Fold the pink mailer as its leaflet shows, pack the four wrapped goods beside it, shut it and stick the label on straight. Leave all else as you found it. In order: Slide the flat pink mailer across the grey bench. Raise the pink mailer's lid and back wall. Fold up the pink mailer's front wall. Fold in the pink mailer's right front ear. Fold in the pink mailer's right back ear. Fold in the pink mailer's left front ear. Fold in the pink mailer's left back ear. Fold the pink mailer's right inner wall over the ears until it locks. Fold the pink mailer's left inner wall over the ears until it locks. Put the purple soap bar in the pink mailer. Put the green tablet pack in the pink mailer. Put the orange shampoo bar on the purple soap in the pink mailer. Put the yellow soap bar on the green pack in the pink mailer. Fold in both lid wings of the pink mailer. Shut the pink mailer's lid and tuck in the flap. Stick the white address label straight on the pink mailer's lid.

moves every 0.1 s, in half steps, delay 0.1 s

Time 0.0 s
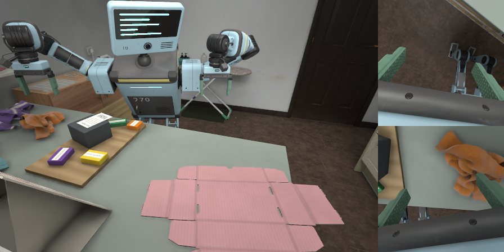C529 R348569439500600500400500501110e316525509 L530577460500600499400500500110e577535520

hold
E490507
E464524
E432546
E408563
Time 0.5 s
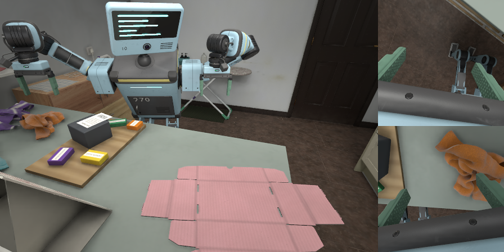C529 R348569439500600500400500501110e316525509 L530577460500600499400500500110e577535520

E404566
E422554
E452533
hold
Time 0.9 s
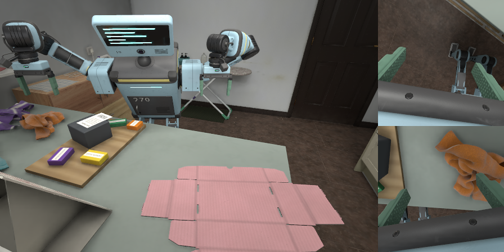C529 R348569439500600500400500501110e316525509 L530577460500600499400500500110e577535520

hold
hold
hold
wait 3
B500502499
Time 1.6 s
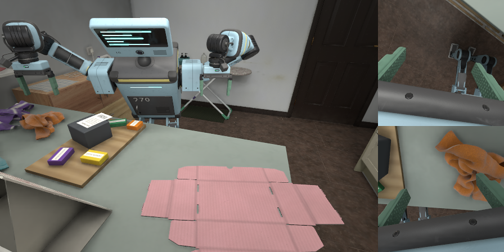C529 R348569439500600500400500501110e316525509 L530577460500600499400500500110e577535520

B500505498
B500508497
B501511496
B501514495
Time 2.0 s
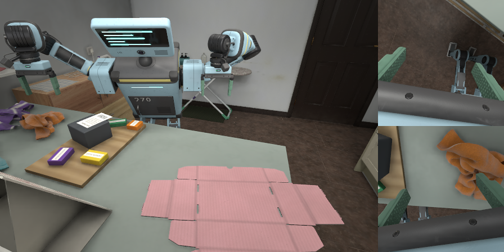C529 R350569440500600500400500502110e319525510 L532577459500600499400500501110e580535519

B501516494
B501519493
B501521492
B501524492
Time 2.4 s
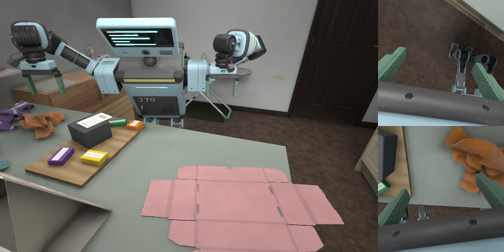C529 R356569441500600500400500504110e326525512 L538577457500600499400500503110e587535516

B502526491
B502528490
B502530489
B502532488
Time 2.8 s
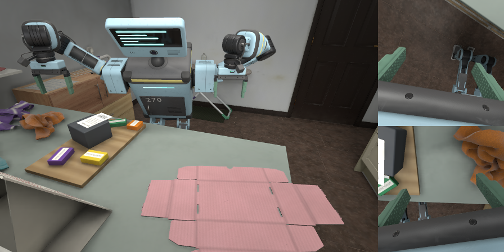C529 R363569443500600500400500507110e333525513 L546577454500600499400500506110e595535512

B502534487
B502536487
B502536487
B502537486
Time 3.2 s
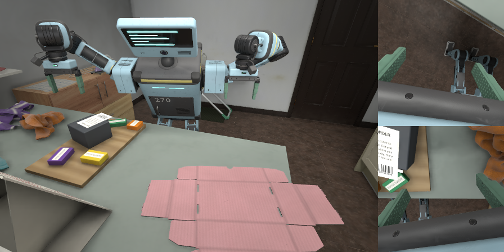C529 R376569445500600500401500511110e350525517 L559577448500600499401500510110e611535503

B502538486
B503539486
B503540485
B503541485
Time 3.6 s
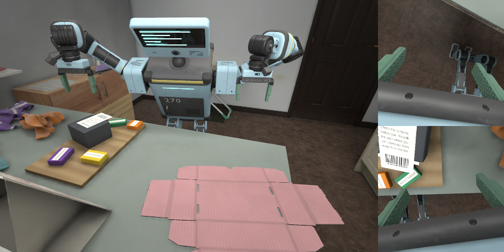C529 R386569446500600500401500515110e362525519 L569577443500600499401500514110e622535497

B502540485
B502540485
B502540486
B503539486
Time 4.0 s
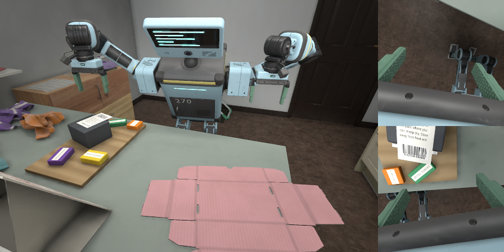C529 R399569448500600500402500519110e378525522 L582577436500600499402500518110e637535487

B503538486
B502537486
B502537487
B502536487
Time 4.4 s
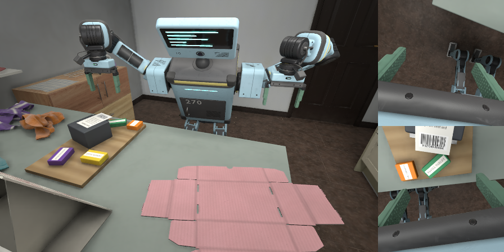C529 R411569448500600500403500523110e393525523 L593577429500600499403500522110e651535478

B502534488
B502532488
B502530489
B502528490
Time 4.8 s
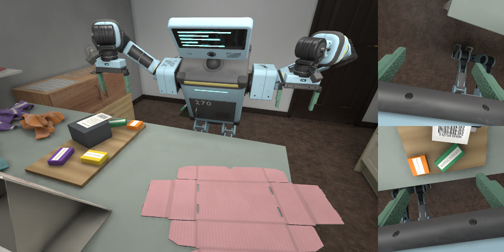C529 R422569448500600500404500527110e407525524 L603577422500600499403500526110e663535469

B502525491
B501523491
B501521492
B501519493
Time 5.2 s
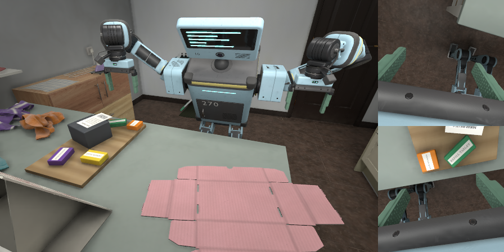C529 R431569448500600500405500530110e420525524 L611577416500600499404500529110e673535460

B501516494
B501513495
B501510496
B500508497
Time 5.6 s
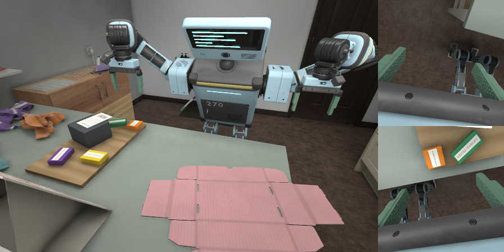C529 R435569448500600500405500531110e424525524 L615577414500600499405500530110e677535457

B500505498
hold
hold
hold
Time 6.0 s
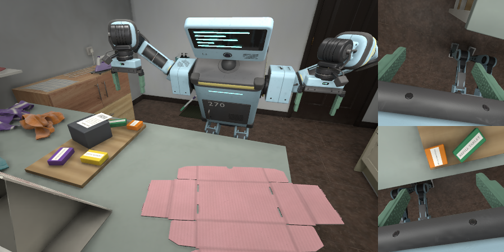C529 R436569448500600500405500531110e426525524 L616577413500600499405500531110e679535456

R500496500 L500496500
R503488501e503488501 L503488501e499484504
R501476502e504474505 L501476502e499468509
R501464502e506460504 L500466500e497454511
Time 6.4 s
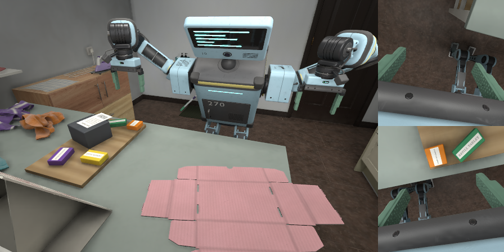C529 R436567448500600500405500531110e427524524 L616575413500600499405500531110e679534456

R500456500e508454504 L500458500e495448510
R500446500498500501500e509450503 L500448500e494444513
R500450500e509454501 L500450500498500501500e495448510
R500456500e506456500 L500454500e497452509
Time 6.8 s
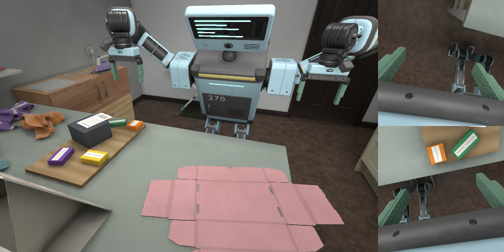C529 R436557448499600499405500532110e428515525 L616565413500600499405500531110e677523458

R500460500e504458501 L500458500e497454505
R500458500e504456501 L500458500e497452505
R500456500e506454500 L500458500e496452506
R500454500e506454500 L500456500e496452506
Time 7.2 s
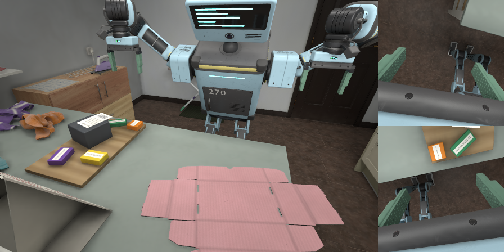C529 R436548448499600499405500532110e430505525 L616555413500600498405500531110e677512460

R500456500e504456501 L500456500e496452506
R500456500e504456501 L500456500e496452508
R500458500e505456503 L501460502e497454505
R500460500e505456503 L500460500e497452505
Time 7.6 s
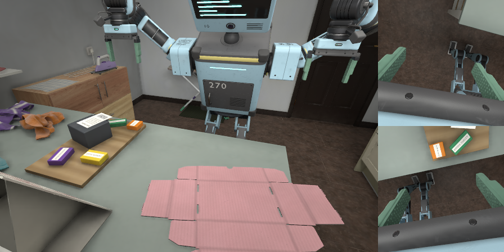C529 R436538448499600499405500531110e431496525 L616546413500600498405500531110e676502461

R500458500e505454503 L500458500e496450506
R500458500e505454503 L500458500e496450508
R500460500e505454503 L500458500e497450505
R500464500e504454501 L500462500e497448505
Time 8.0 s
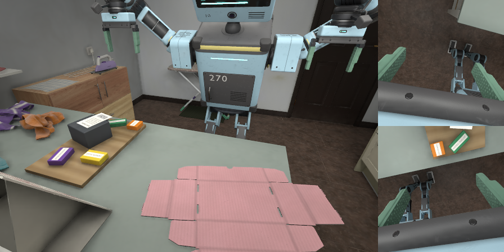C529 R436529448499600499405500532110e432486525 L616537413500600498405500531110e675491463

R499470498e504454501 L499470498e497448503
R499482498e501464497 L499482498502500499500e496458501
R499496496502500499500 L499496498
R499504498 L499502498
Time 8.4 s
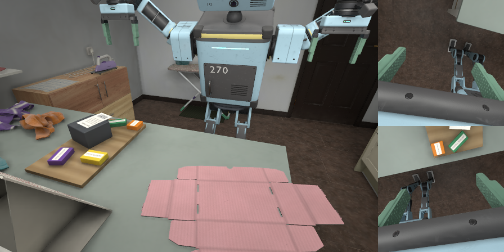C529 R436523448499600500405500531110e433477526 L616531413500600499405500531110e674481463

hold
hold
hold
R504534505485498494460
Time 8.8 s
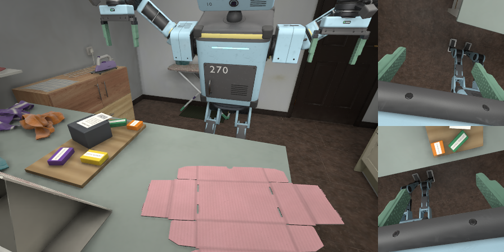C529 R436524448500600500405500532110e433477525 L616532413500600499405500531110e674481463

R507570508472494490460
R506586513465494488460
R508582512462494487460
R512584511464492487460
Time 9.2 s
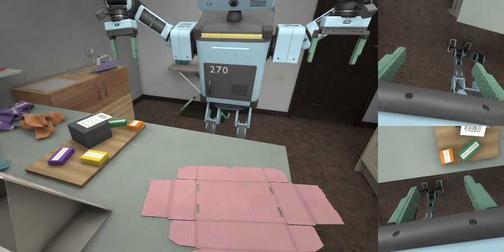C529 R438541450508597477404514526060e422493539 L615532413500600499405500531110e674481463

R513574508467492488460
R508546506479496492460e479580538
R503516501492500496469e497516518
R502498499500500500500e507478502
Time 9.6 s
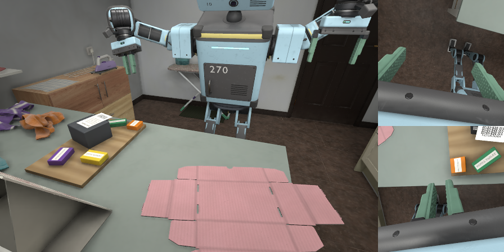C529 R439551452515591461405524519009e416510548 L615531413500600499405500531110e674481463

R502506499500500500500e504490505 L503510497499500503460
R503522501493498498500e494534513 L506532494496500508460
R505536503485498494500e485584520 L508550491493502511460
R509542501483498493500e480638515 L509558489490502514460
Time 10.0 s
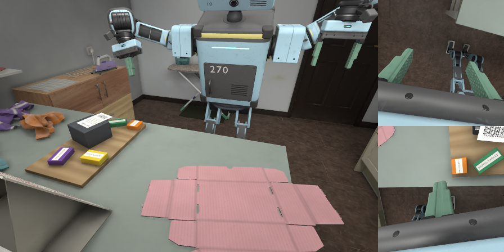C529 R440555452516589459405526518000e416510549 L617536412496600497405498531081e676483463

R516544493482496495500e489670491 L511566488489502516460
R522548484482496497500e501654485 L512576486489502516460
R524546482487498498500e509602489 L511578484489502516460
R520534483491500499500e507542496 L508560485490502514469
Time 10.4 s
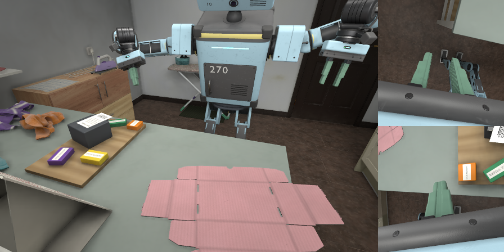C529 R444564450521583447406531512000e414542549 L619551409485598489406489533024e686499463

R517522482494502500500 L503544491493502511500
R517520482 L501538491494502508500e517572501
R517520480496500499500 L501538489494502508500e511542509
R518518477 L502538487492502509500e506504517
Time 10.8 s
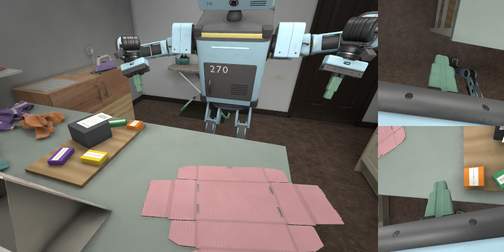C529 R448570445521580444406532511000e415548547 L620563406476596484408483536000e692519463

R525520469499502503500e505548452 L499540484492500507500e504502513
R532520456501504504500 L493546477492500507500
R540524447502504506500 L486552471492500509500
R548526434504504507500 L476552457492500507500
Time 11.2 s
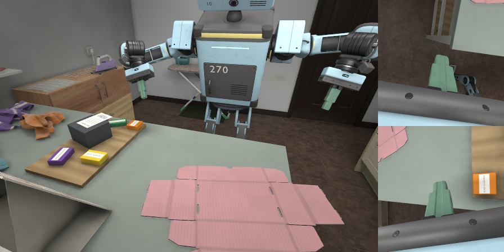C529 R455575436518580443405530513000e417560533 L618572401470593478409480537000e693522464

R557528423504504507500 L464550447491500505500
R558526420504504507500 L454544437492498501500e459644433
R557526424505506509500 L444534432493498498500e437626424
R557526424505506509500 L435528429494498496500e421602419
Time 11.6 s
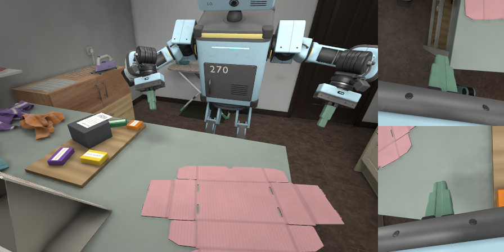C529 R467581420511584446404524517000e425570508 L609582388469591473409480538000e685549450

R558528420504506507500 L430528426494496494500
R561530417504506507500 L426528423494496494500
R563532416505506509500 L428528421494496494500
R563530416505506509500 L428528421494496494500
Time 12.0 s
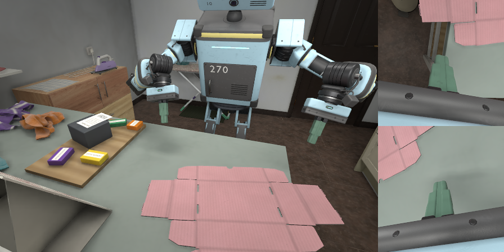C529 R479587405505586449404518521000e435573492 L596587374473591470408485536000e670562438

R562530419506504506500 L428530421494498494500
R561530417504504507500 L428530421494498494500
R561530417505506509500 L430528420494496494500
R561530417505506509500 L429528418494496494500
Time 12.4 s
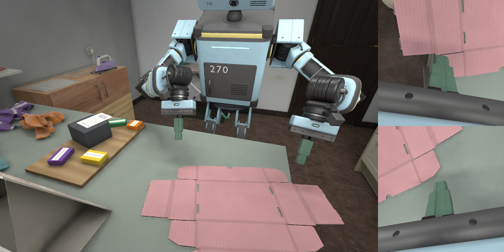C529 R494594384496588453404510526000e456571470 L578595355479592466407492535000e644567423

R561530417504506507500 L430530420494496494500
R558530420504506505500 L431528424492496494500
R554528426504506505500 L439526429492496496500
R548528434504504505500 L447528435494498496500
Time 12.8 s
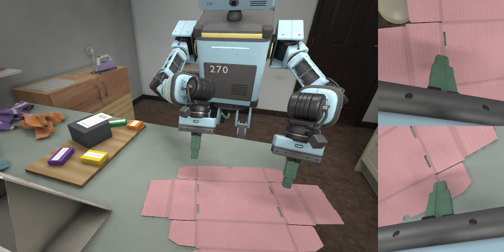C529 R505599369490590457405504530000e471567460 L565600341484591462406497533000e627566418

R541534446504502505500 L457532447497498497500
R526540462 L469538464497498497500
R511544482500502500500 L487544481
R501540496 L498538494
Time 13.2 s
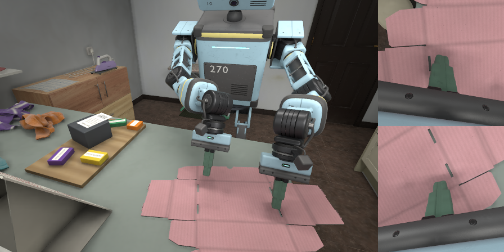C529 R513607359486590459405499531000e490559453 L556607331487591460405501532000e610562415

R500524500 L504522499
R497508511 L499506509
R495502542506500498500e449528517 L490500535502500499500
R489504569510500497500 L483502558506500498500e530520507
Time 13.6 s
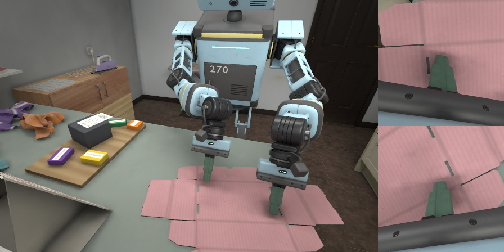C529 R513611361486590459405500532000e491561454 L556611332487591460405500532000e609564416

R486502580510500497500 L479500566506500498500
R487502582510500497500 L479500566506500500500
R489502582511500496500 L480502568508500499500
R489502582511500496500 L481500565508500498500
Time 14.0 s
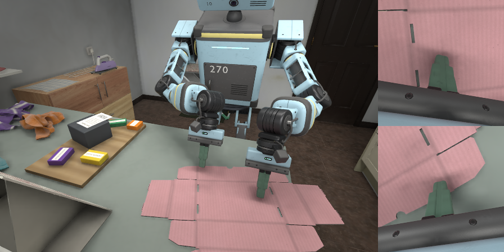C529 R510611380488593466405500532000e474572462 L551611348488593464405500532000e615570419

R489502582511500496500 L479500566506500498500
R489502582510500497500 L477502566506500498500
R489502582510500497500 L477500566508500498500
R489502582511500496500 L477500566508500498500e501506504
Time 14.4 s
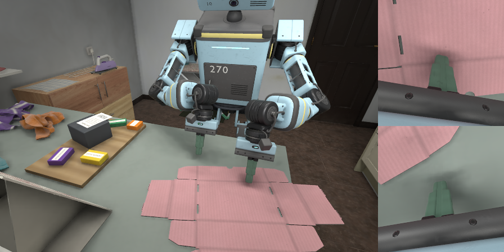C529 R508611395490595472405500532000e468577468 L547611361489594467405500532000e616573420

R488502580511500496500e462518533 L476500567506500498500e503502501
R488502580511500496500e453504530 L477500566506500498500
R489502582511500496500e445490526 L478502568506500498500
R489502582510502497500e443480525 L476500567506500498500
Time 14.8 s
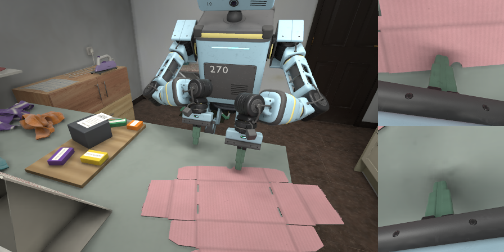C529 R506611415493598479405500531000e456580477 L541611377491595472405500531000e615575422

R489500582510502497500e443474525 L476500567506500498500
R491500568510500497500e452476520 L481500557
R495502537e474486511 L489500531504500499500
R499502511504500499500
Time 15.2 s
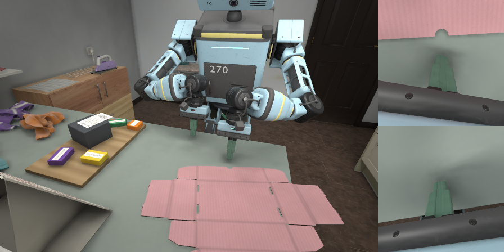C529 R504612428495599484405500532000e447576480 L537611388492596474405500531000e613578423

R500498500 L501500497
hold
R502492487e500486487 L504492488498500501500
R506472454498500501500e507458462 L513472456
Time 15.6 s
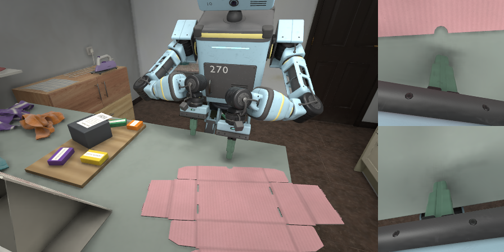C529 R504611427495599485405500532000e447575480 L537611387492596475405500531000e613577423

R511462423494500502500e521452447 L523462423496500501500
R512474401490500503500e536464448 L531476402492500502500
R513494397489500504500e544480454 L535496396490500503500
R513496393487500504500e549480457 L534498392489500504500
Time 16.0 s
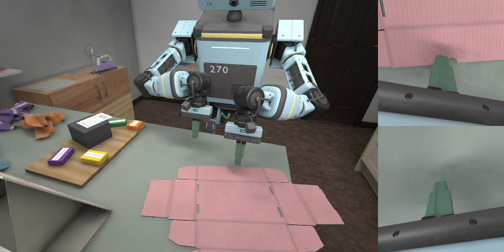C529 R506606408493598479405500532000e453567469 L543606368491595470405500531000e615571419

R513498393485500505500e551478458 L532498393489502504500
R513498391485500505500 L532496393489500504500
R513500393485500505500 L532498393489500504500
R513498391485500505500 L532498393489500504500
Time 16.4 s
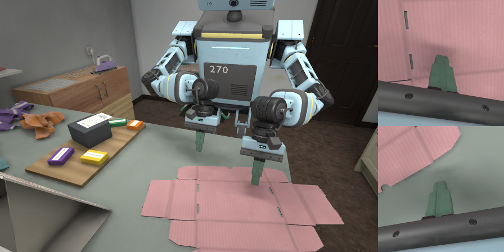C529 R509606388490595471405500532000e462563462 L550606348488593464405500532000e615567417

R512498395487500504500 L528504407490500503500
R512498401486500502500 L521514434492500502500
R511502410486500502500 L510524461
R509514436489500504500 L503534484
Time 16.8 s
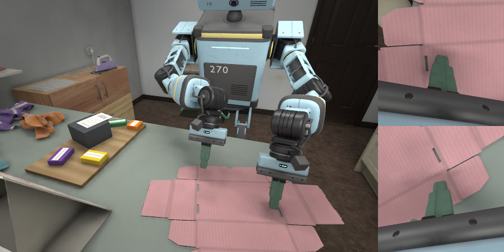C529 R511606366487592463405500532000e478557454 L556607331486590460405500532000e610562415

R506526460 L498538494
R502538480 L500528500
R499540492
R499528498
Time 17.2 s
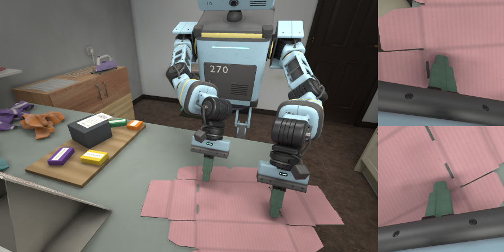C529 R512612359486590460405500532000e491556452 L556611329486590458405500532000e607562416

hold
hold
R499510498 L501518502502500499500
R499514503 L499516504
R494516527504500499500 L494518525504500499500
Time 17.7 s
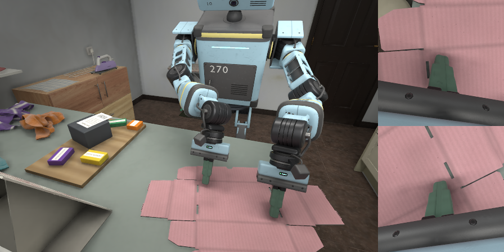C529 R512613359486590459405500532000e491556452 L556611329486589458405500532000e607563416

R491516556508500498500e426530518 L486518547508500498500
R488516573511500496500e420530524 L481518563510500497500
R488516578513500496500e428528525 L480518568510500497500
R488516578511500496500 L481518565510500497500
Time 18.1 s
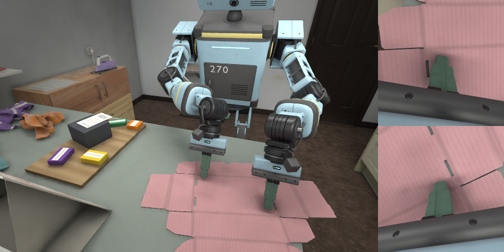C529 R511613370487592462405500532000e475562457 L553611339487591460405501532000e612567417

R488516578512502498500 L481518565510500497500e513518508
R488516578514502498500 L479518566510500497500e513516508
R488516578514500498500 L479518566510500499500
R488516578513500496500 L478518568510500499500
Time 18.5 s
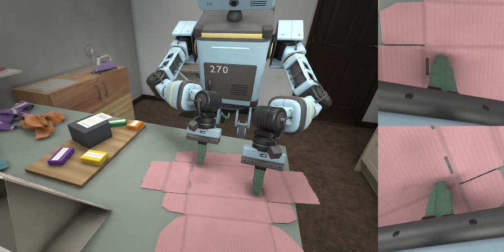C529 R509613386489594468405500533000e464566463 L549611351488592463405501532000e615571419

R489516577513500496500 L479518566510500497500
R489516577512500498500 L479518566511500496500
R489516577512500498500 L478518568
R488516578514500498500e462514533 L478518568510500497500
